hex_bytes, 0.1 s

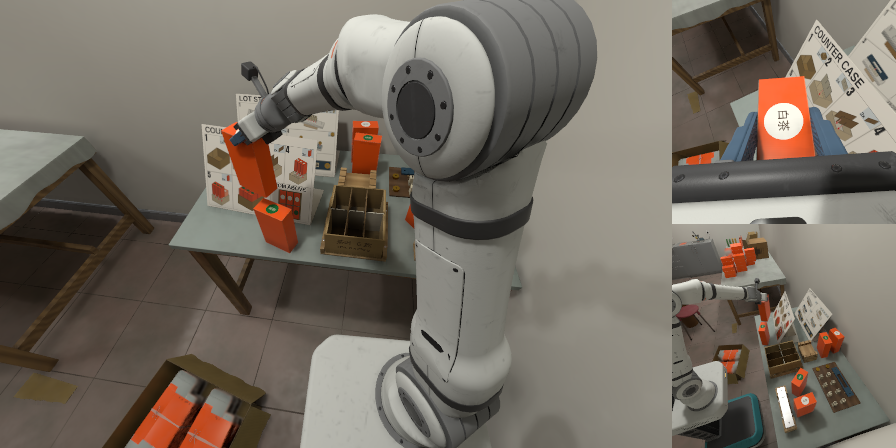R -226 360 568, -68 61 41, 53 2 85, 50. Base. Camera 750, 0 78 62, 100 0 0

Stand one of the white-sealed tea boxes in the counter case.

78B8BF76974E800895A10800800800
